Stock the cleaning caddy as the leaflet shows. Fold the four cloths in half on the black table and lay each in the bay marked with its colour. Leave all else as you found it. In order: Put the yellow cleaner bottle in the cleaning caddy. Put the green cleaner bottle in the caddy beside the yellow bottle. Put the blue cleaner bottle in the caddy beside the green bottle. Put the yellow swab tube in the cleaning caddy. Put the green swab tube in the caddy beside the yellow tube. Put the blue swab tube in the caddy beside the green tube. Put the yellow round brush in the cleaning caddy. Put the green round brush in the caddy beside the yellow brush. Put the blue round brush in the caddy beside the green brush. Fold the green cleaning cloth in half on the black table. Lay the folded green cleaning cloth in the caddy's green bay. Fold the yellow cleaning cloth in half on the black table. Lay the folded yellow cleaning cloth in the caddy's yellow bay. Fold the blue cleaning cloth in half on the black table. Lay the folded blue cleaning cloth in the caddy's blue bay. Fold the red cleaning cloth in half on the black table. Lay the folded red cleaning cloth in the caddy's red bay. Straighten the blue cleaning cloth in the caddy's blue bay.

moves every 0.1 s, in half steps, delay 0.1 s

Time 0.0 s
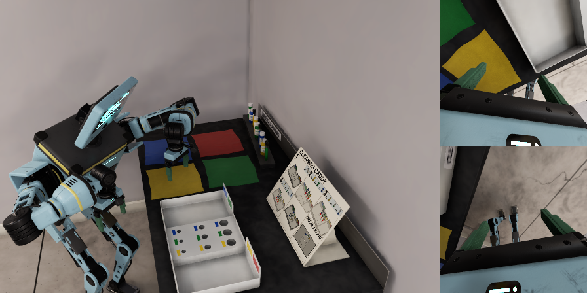C532 R387772554499600499448499414110e333728502 L446765623500600500449500414110e455722700

hold
B500501503
B501503511
B502507523
B502510534
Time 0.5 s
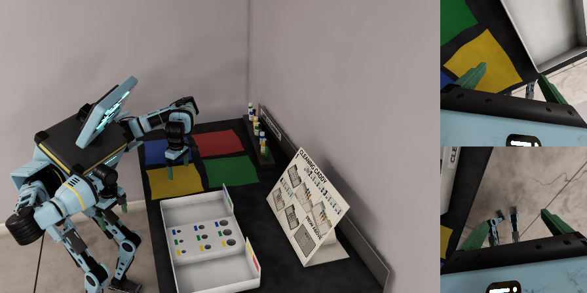C532 R388772555500600499449499414110e335728502 L447765625500600500450500413110e454722702

B502513544
B503516553
B504518561
B504520567
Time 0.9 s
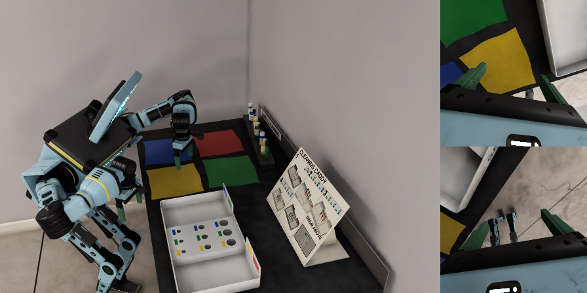C532 R406772571500600499463499407110e357728509 L452765649500600500464500407110e449722722

B503521572
B503522576
B504523577
B504523577
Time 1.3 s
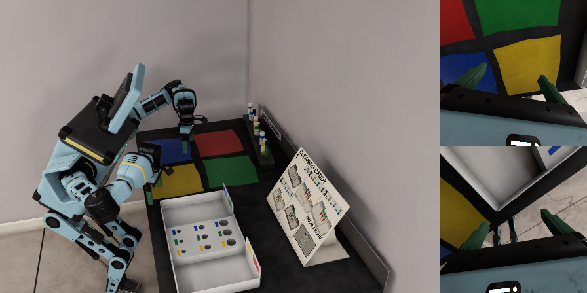C532 R426772598500600499485499401110e391728526 L454765685500600500486500401110e435722754

B504522575
B504521572
B503520566
B503518560
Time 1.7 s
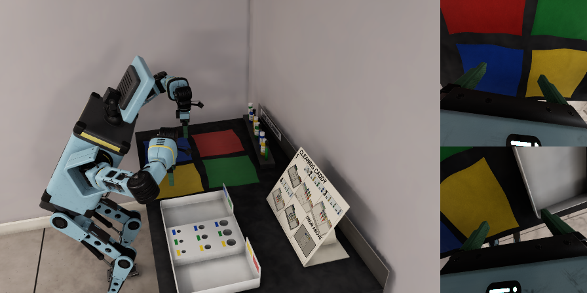C532 R440772629500600499508499400110e423728552 L448765720500600500508500400110e413722784

B503515552
B502512543
B502509532
B502506521
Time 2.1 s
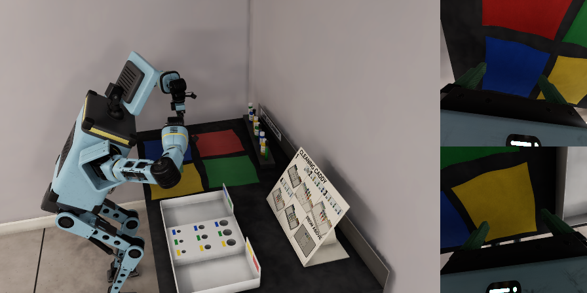C532 R445772651500600499523499403110e441728574 L439765742500600500523500403110e393722801

B501503510
hold
hold
hold
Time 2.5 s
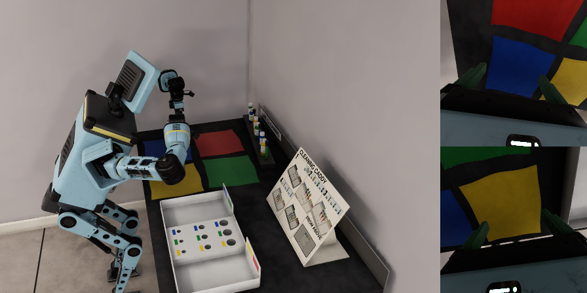C532 R446772655500600499525499403110e445728580 L437765746500600500526500403110e388722805

hold
hold
B501499496
B502496487
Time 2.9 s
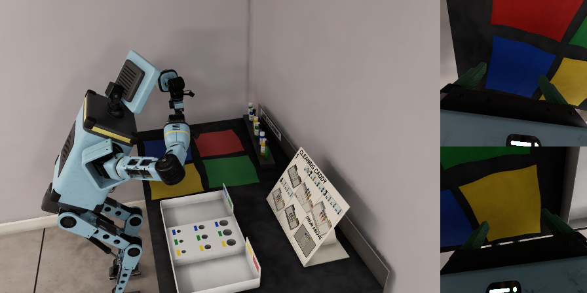C532 R446772655500600499525499403110e445728580 L437765746500600500526500403110e388722805

B504491475
B507487464
B509484454
B510481444
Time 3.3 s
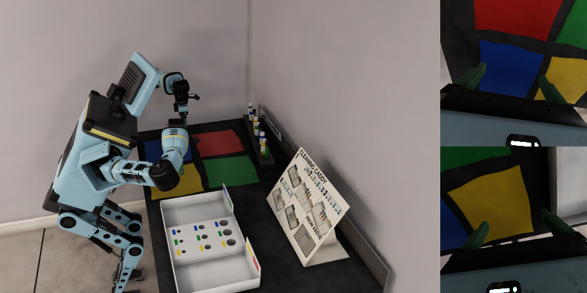C532 R447772642500600499517499401110e441728570 L446765733500600500517500401110e400722799

B511478436
B512476431
B512475427
B513474424
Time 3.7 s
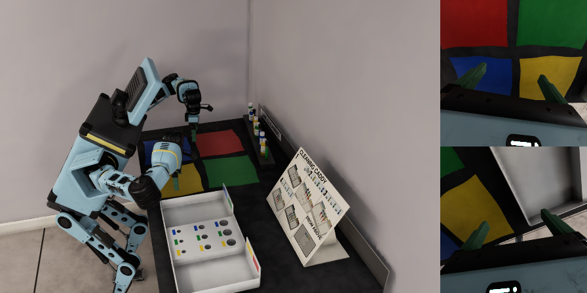C532 R445772613500600499497499400110e426728544 L463765702500600500497500400110e429722777

B513474423
B512474425
B512475428
B512477433
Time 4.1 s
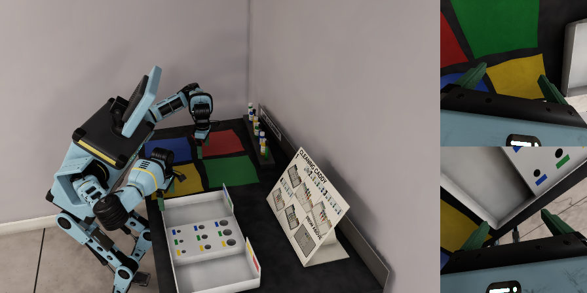C532 R436772580500600499473499404110e401728518 L474765663500600500474500403110e458722743

B511480439
B509482447
B507485457
B506489468
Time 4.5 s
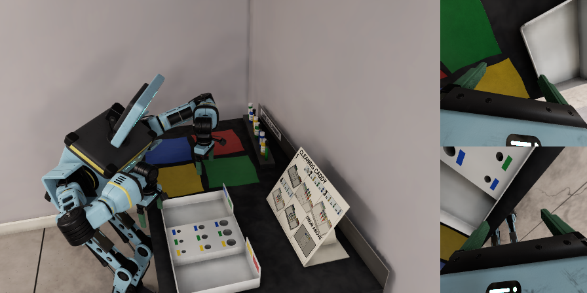C532 R424772557499600499457499410110e377728501 L476765631500600500457500410110e476722711

B504493479
B502497490
hold
hold
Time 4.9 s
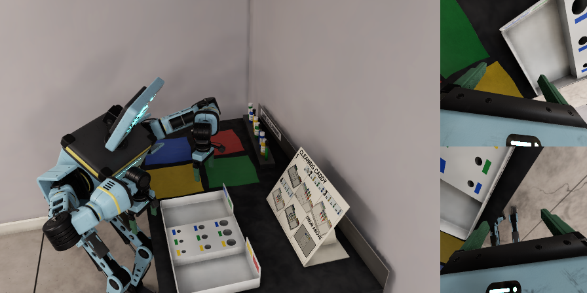C532 R419772550499600499452499412110e367728496 L475765622500600500452500412110e481722698

hold
hold
R502500496500498496500 L506502510500498496500
R502500492498494492500 L516504526498494492492
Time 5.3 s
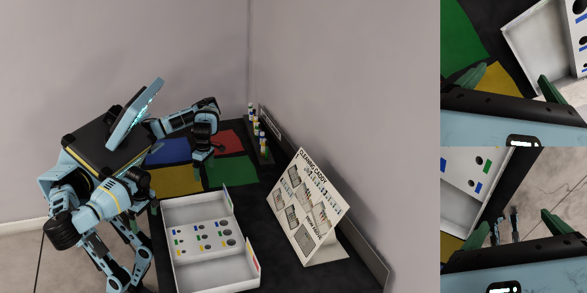C532 R419772550500600499452499412110e367728496 L476765622500600500453500412110e480722699

R504498484498490488500 L526506546498490486500
R506498478496488482500 L536508562498486480492
R506498474496484478500 L544510572496484474500
R508496472496482476500 L548510578496482472493e472514584
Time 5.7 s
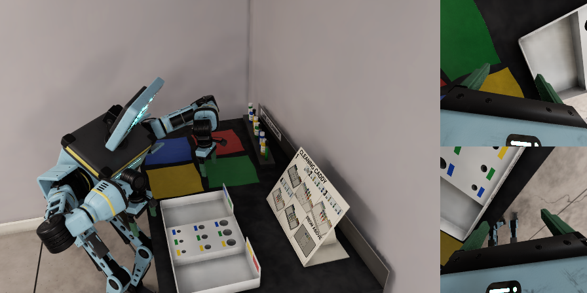C532 R421772546511599498459502409110e362730494 L482766633513599499461504408096e479724709

R508496472496484474500 L548508580496482474500
R508496472496484474500 L548508580496482474494
R508496470494482476500 L548510582498482474500
R508496470494482476500 L548510582498482472493
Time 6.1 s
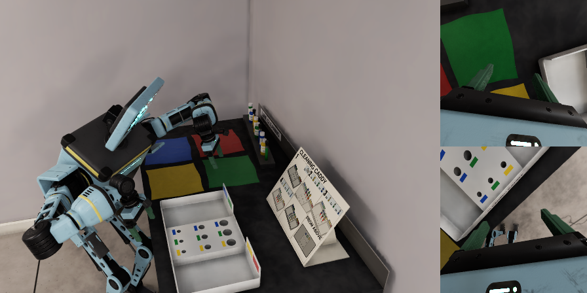C532 R422771540530595498473506404110e351734491 L493768651533594499475507404083e472729726

R508496472496482474500 L546508582496482472500
R508494472496484474500 L546508582496482474494
R506494472496484476500 L546508582496482474500
R506496472496482476500 L546508582496482472494
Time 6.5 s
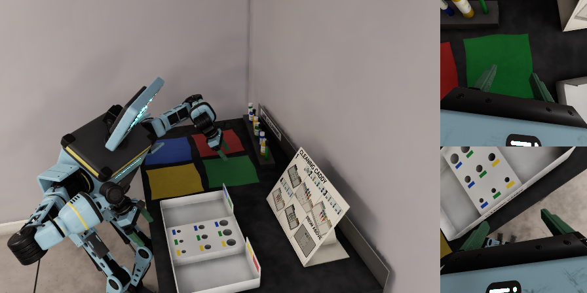C532 R424770534548588500488507401110e339738490 L503770669552586502490508401070e462737742

R508494472496482474500 L546508582496480472500
R506494472494484474500 L546506582498480474493
R506494474494484476500 L546506582498482474500
R506494474496482476500 L546506582496482472495
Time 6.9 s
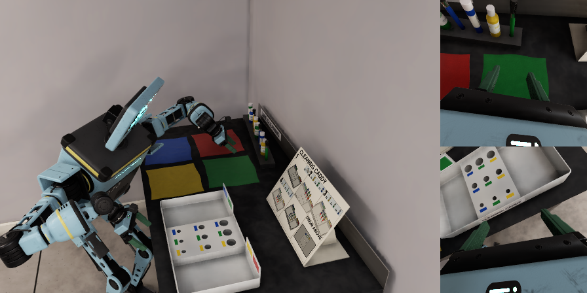C532 R426769529561579504501505400110e325742491 L512772685566575507504506400057e449745753

R506494474498484478500e468506508 L542506578496484474500e446530530
R504494478498486480500e458506514 L538504570498486476500e454528522
R504494484498490482500 L528504552498488482500
R502498488498494490500 L518504534498492488500
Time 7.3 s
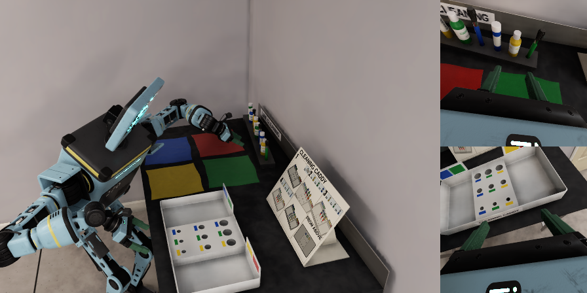C532 R427768523574567512515501401110e315745494 L522773704579560515518501402052e437751759

R500500494498496496500 L508502516
L502500504500498498497
L500500500500500500500
hold
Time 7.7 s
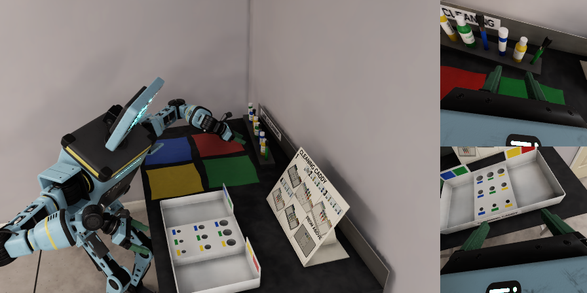C532 R427767522576564513517500402110e313745495 L524773707580557517521500402049e435752760

hold
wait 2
L510506500
L522516500500502500497
L538528500500506500500
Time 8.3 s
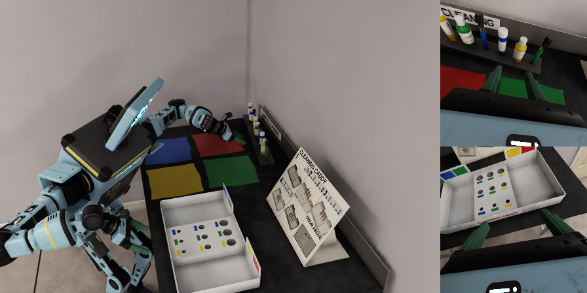C532 R427767522576564513517500401110e313745495 L525774707580557516520500402049e435752760

L552536500500508500500
L556540500500508500500
L554540500500508500500
L542530500500506500500
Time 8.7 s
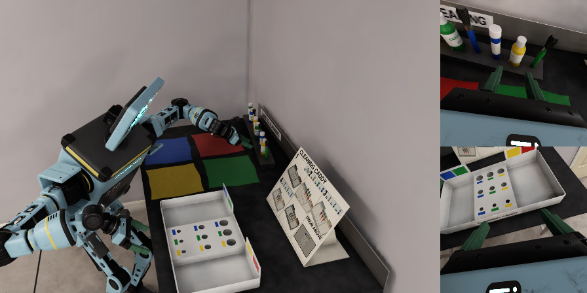C532 R427767522575564513517500401110e313745495 L535781707581558513515500401046e439750758

L528520500500504500497
hold
L504502500
hold
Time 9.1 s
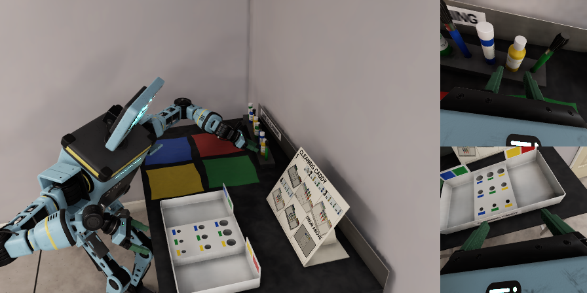C532 R427767522575564513517500401110e313745495 L541786707581558510512500401043e442750757

L500500500
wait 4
L506500502
L514500502
L526502502
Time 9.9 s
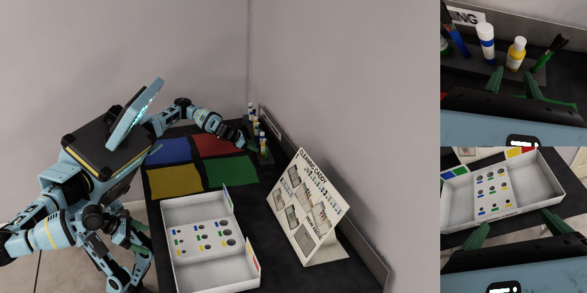C532 R427767522575564513517500401110e313745495 L542786707581558510512500401043e443749757

L536502504
L540502506
L536502504
L528502504500500498500
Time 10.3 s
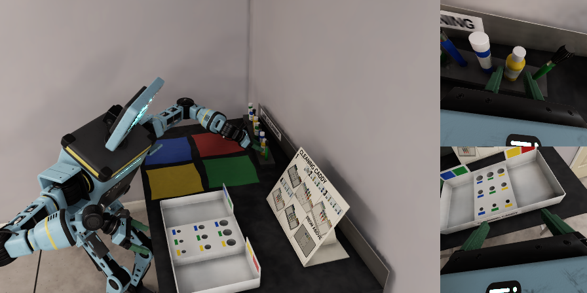C532 R427767522575564513517500401110e313745495 L549787708581558510512500401043e447748754

L518502502
L508502502
L502500500
hold
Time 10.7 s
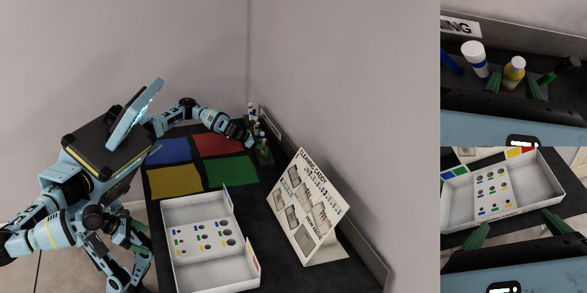C532 R427767522575564513517500401110e313745495 L554787709581557510512500401043e449748753

hold
hold
hold
L500500502
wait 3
L500500500500500500495
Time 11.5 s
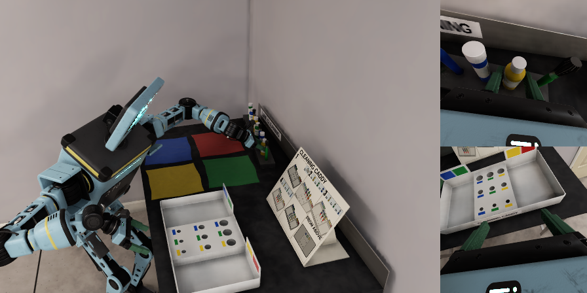C532 R427767522575564513517500401110e313745495 L554787709582557510512500401043e449748753

hold
L500500500500500500495
hold
L500500500500500500495
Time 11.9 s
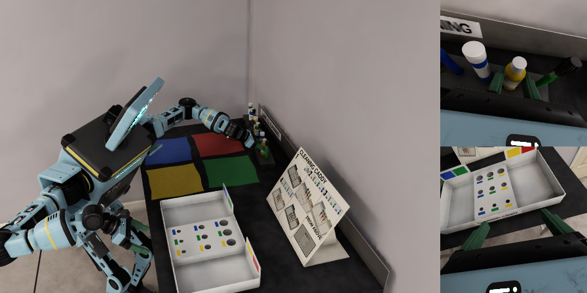C532 R427767522575564513517500401110e313745495 L554787709582557510512500401035e449748753

hold
L500500500500500500495
hold
L500500500500500500504
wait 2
L500492500
L500482500
L500470500
L498462498
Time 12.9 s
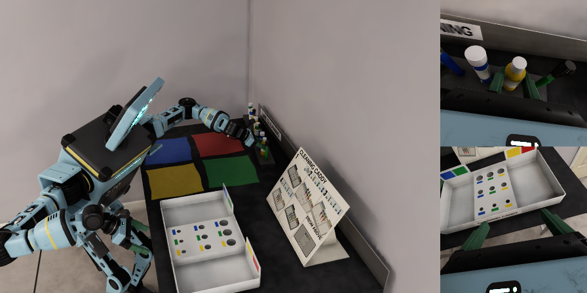C532 R427767522575564513517500401110e313745495 L554784709582557510512500401035e449748753

L492456492
L482456482
L464458464500502500500
L450464448
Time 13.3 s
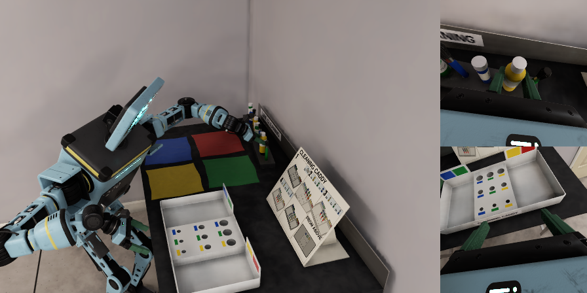C532 R427767522575564513517500401110e313745495 L551775706582557510512500401035e449747753

L444470436500506500500
L442478426500512500500
L442490418500518500500
L443496412500524500500
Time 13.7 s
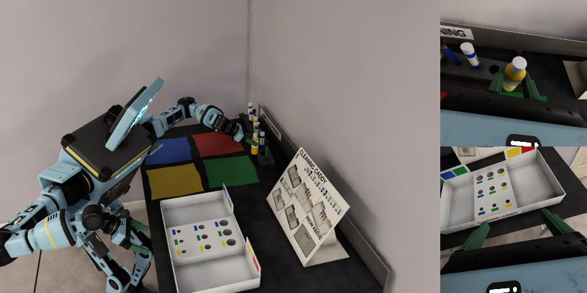C532 R427767522575564513517500401110e313745495 L538769691582557504505500400035e449746753

L443498412500526500500
L443498412500526500500
Re500502500 L443498412500526500500e520486484
L443498412500526502500e524482480
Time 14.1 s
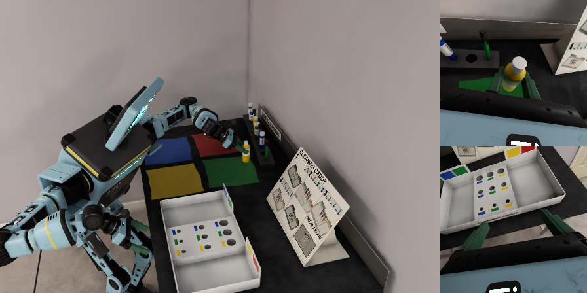C532 R427767522576564513517500401110e313745495 L526769672581557489486500401035e452745751

R500502500 L443496410500528500500e528484476
L443500412500528500500e530484470
L443498412500526500500e534478468
L441498412500526500500
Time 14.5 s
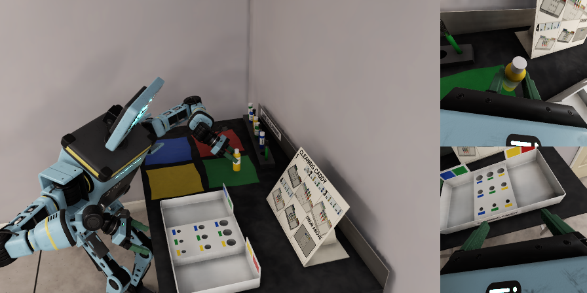C532 R427768522575564513517500401110e313746495 L513769652577557472466500406035e458741745

L441498412500526500500
L441500412500526502500
L441498412498526500500
L443498412498526500500e538478440
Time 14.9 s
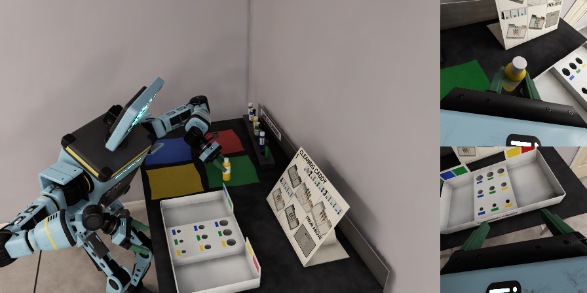C532 R427768522575564513517500401110e313746495 L500768633570558458448500414035e467737735

L453498410500526500500e536472430
L467498406500524500500
L487502404498518500500
L501502402498516500500
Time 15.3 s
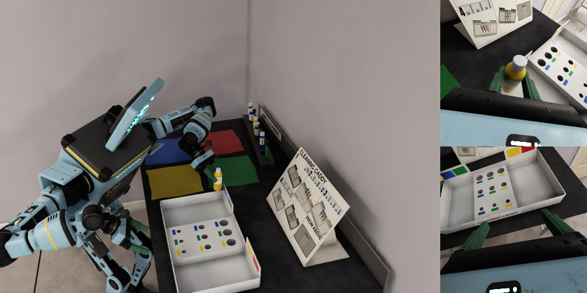C532 R427768522575564513517500401110e313746495 L492768616562558447435500424035e476732720

L509502402500514500500
L513502402500512500500e519490414
L513502400500514500500e516494420
L513504400500514500500e512500420
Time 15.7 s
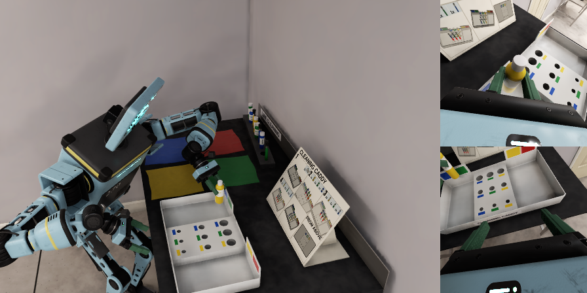C532 R427767522575564513517500401110e313746495 L494769591555558440427500432035e482730701

L515504402500512500500e506498418
L515504402498512500500
L515502404498512498500
L517502410500510498500
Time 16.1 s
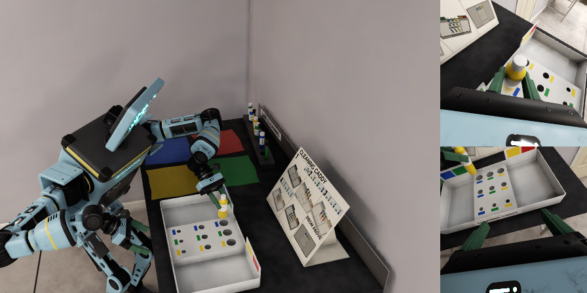C532 R427768522575564513517500401110e313746495 L497770571550558435421499439035e484730683

L522504416500506500500
L524506422500504500500
L526506430
L526504438
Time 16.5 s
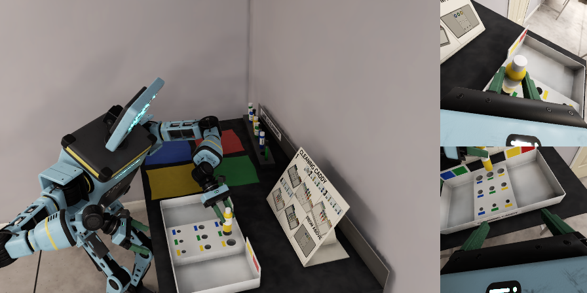C532 R427768522575564513517500401110e313746495 L501772550546558433417500444035e483732666

L520504454
L512502472
L508498488
L504498498
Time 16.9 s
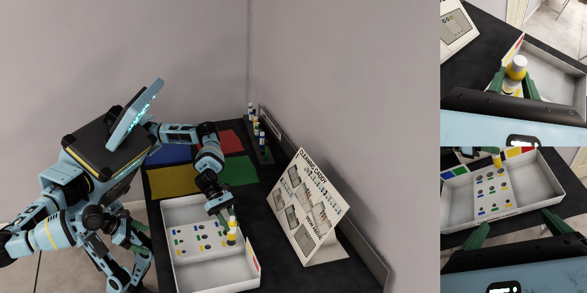C532 R427768522575564513517500401110e313746495 L505773541546558433417500444035e480734656

hold
hold
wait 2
L500502502498500500500
L498504502496500498500
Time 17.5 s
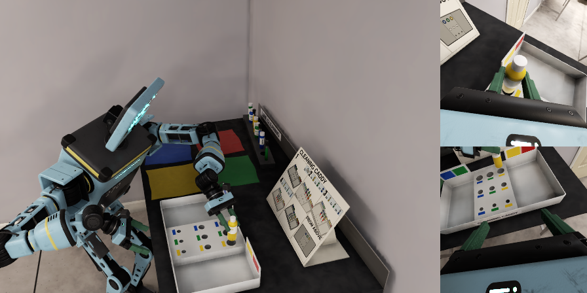C532 R427768522575564513517500401110e313746495 L505772541546558433418500443035e480734656

L498510502496500496500
L496514504494500496500
L496514504492500494500
L496512504492500494500
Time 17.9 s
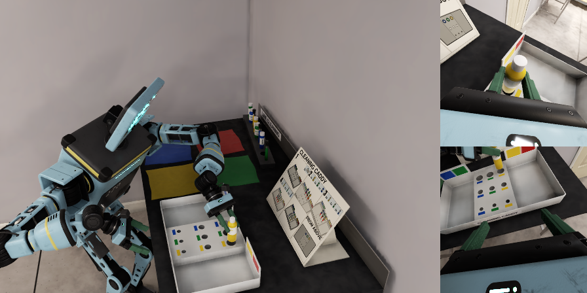C532 R427768522575564513517500401110e313746495 L504775542547554431417500444035e481736657

L496510502
L498506502496500498500
L498502500
hold
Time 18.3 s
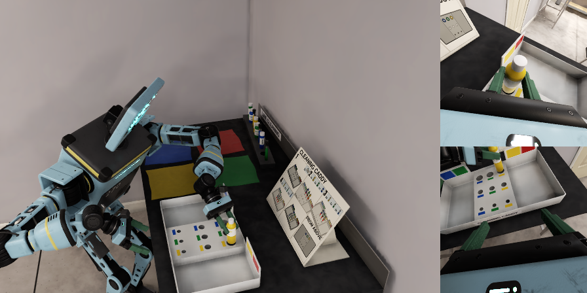C532 R427768522575564513517500401110e313746495 L504777542549550428417500444035e482739659

hold
hold
L500502500
L498506500
L498508500
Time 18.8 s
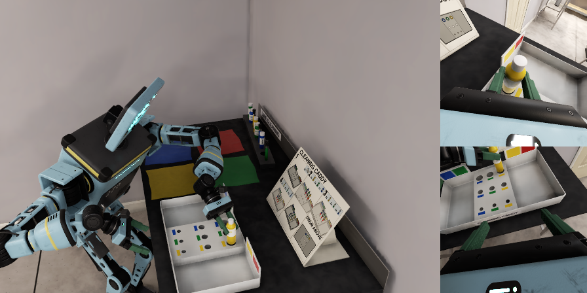C532 R427768522575564513517500401110e313746495 L504777542549549428417500444035e482739659

L498512500
L500516500
L500516500
L500516500
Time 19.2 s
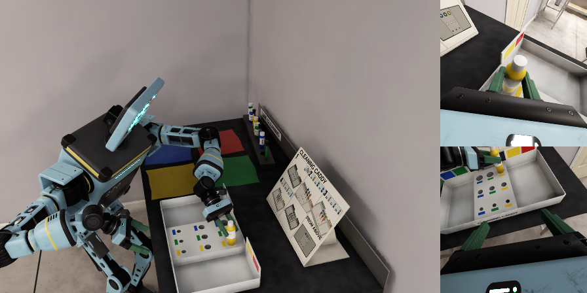C532 R427768522575564513517500401110e313746495 L503780542549549428417500444035e482741658

L500518500e498500494
L500516500e500504498
Re498498500 L500512500e502506498
L500510502e500504498
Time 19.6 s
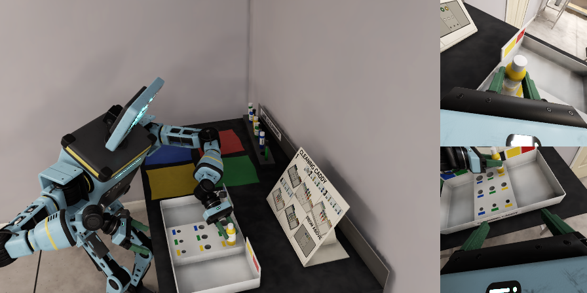C532 R427768522575564513517500401110e313746495 L503784542549550428417500444035e482742658

hold
L500504502
hold
hold
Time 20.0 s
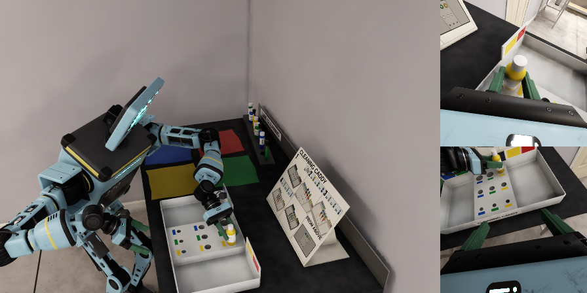C532 R427768522575564513517500401110e313745495 L503785542549549428417500444035e482743658

hold
L500500500
L500504500
L500506500
L500504500
L500502500
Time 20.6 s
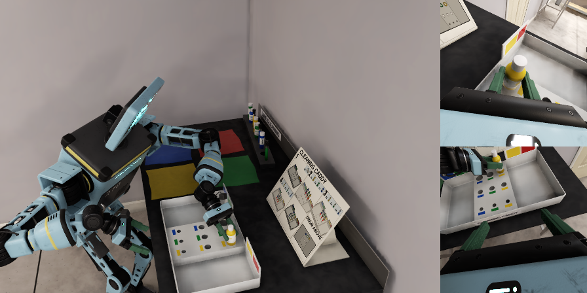C532 R427768522575564513517500401110e313745495 L503785542549549428417500444035e482744658

hold
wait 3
L500502500
L500504500
L500506500
